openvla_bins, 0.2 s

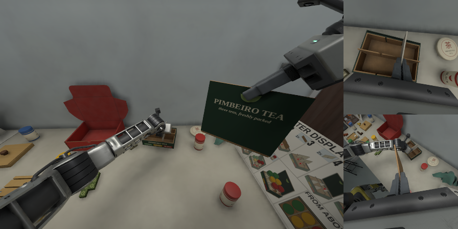R 173 -47 250, -55 42 72, 54 -48 69, 2. L -48 101 685, 11 32 94, 99 8 -14, 2. Base. Camera 1358, 0 -83 -56

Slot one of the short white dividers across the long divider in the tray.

128 128 128 128 128 128 0 128 128 128 128 128 125 0 128 128 128
